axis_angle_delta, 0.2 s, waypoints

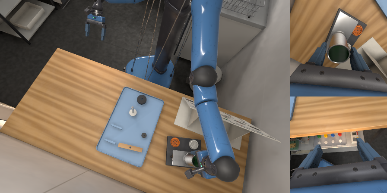R 403 -199 963, 58 40 -71, 56 -83 -1, 94. L 460 719 1053, 0 0 -100, -51 -86 0, 63. Base. Camera 629 494 1761, -25 -21 -95, -76 65 6

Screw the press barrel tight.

right position: 0.0 0.0 0.0
left position: 0.0 0.0 0.0; rotation: 0.00 0.00 1.00 28.5
base: 0.0 0.0 0.0
